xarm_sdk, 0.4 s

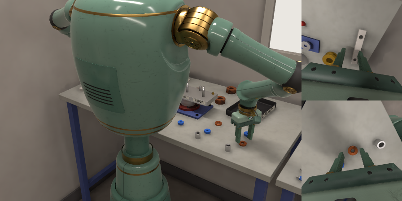R 300 -314 31, 0 0 -100, -87 49 0, 48. L 331 617 55, 0 0 -100, -9 100 0, 38. Base. Camera -816 -721 798, 70 55 -46, 61 -79 -3
right.set_servo_cartesian([299.7, -313.7, 30.8, -179.8, -0.2, -119.6])
right.set_gripper_position(373)
left.set_servo_cartesian([331.3, 617.0, 54.7, 180.0, 0.0, -174.7])
left.set_gripper_position(290)
base.move(0.0, 0.0, 0.0)

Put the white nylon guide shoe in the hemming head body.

right.set_servo_cartesian([299.7, -313.9, 30.7, -179.8, -0.2, -119.6])
left.set_servo_cartesian([325.5, 639.8, 40.6, 179.6, 0.0, -174.0])
